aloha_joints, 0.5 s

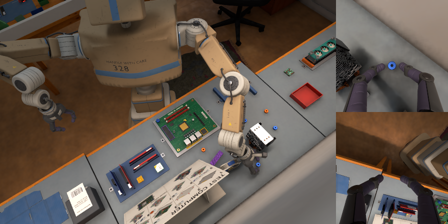R joints 139 51 -123 129 -77 26 27, 309 -330 992, 0 0 -100, -71 70 0, 38, tips 0 -28 146, 0 27 147. L joints 91 27 -126 52 -68 -13 -75, 517 512 816, 15 55 -82, 96 -27 0, 31, tips 0 24 146, 0 -24 147. Torso joints 469. Base. Camera 762 171 1866, -47 -4 -88, 6 99 -8
[1.583, 0.472, -2.196, 0.912, -1.191, -0.230, -1.306, 0.25, 0.000, 0.024, 0.146, 0.000, -0.024, 0.147, 2.432, 0.885, -2.152, 2.246, -1.336, 0.448, 0.473, 0.30, 0.000, -0.028, 0.146, 0.000, 0.027, 0.147, 0.469, 0.000, 0.000, 0.000]

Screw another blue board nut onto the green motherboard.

[1.582, 0.473, -2.198, 0.906, -1.186, -0.227, -1.312, 0.20, 0.000, 0.020, 0.146, 0.000, -0.018, 0.146, 2.432, 0.885, -2.151, 2.246, -1.336, 0.449, 0.473, 0.30, 0.000, -0.028, 0.146, 0.000, 0.027, 0.146, 0.469, 0.000, 0.000, 0.000]
